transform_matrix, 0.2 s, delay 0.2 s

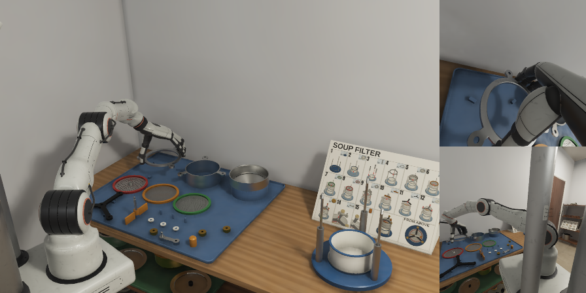R 748 484 77, 3 -1 -100, 96 -28 3, 136, tips 23 -23 171, 30 158 172, 5 158 175, -18 153 172, -40 147 146. Base. Camera -419 -1120 1036, 62 66 -42, 71 -70 -4
matrix: 0.283 0.959 0.026 0.748 0.959 -0.283 -0.012 0.484 -0.004 0.028 -1.000 0.077; gripper: 0.136; thumb: 0.023 -0.023 0.171; index: 0.030 0.158 0.172; middle: 0.005 0.158 0.175; ring: -0.018 0.153 0.172; little: -0.040 0.147 0.146
base: 0.000 0.000 0.000

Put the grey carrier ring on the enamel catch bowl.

matrix: 0.285 0.958 0.020 0.747 0.958 -0.285 -0.013 0.390 -0.007 0.023 -1.000 0.108; thumb: 0.017 -0.006 0.174; index: 0.030 0.142 0.177; middle: 0.006 0.140 0.178; ring: -0.017 0.146 0.174; little: -0.040 0.147 0.145
